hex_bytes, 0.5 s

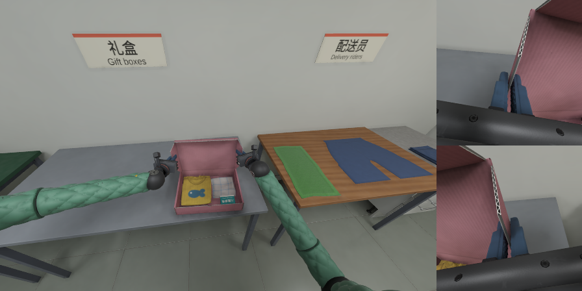R 123 568 656, -36 23 90, 93 -1 37, 7. L -254 570 611, 14 23 96, 99 0 -14, 7. Base. Camera 819, 0 62 78, 100 0 0

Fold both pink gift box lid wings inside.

7E37AF7DF5C07AE899ED37E285D7E09D97CD77BED6800800800
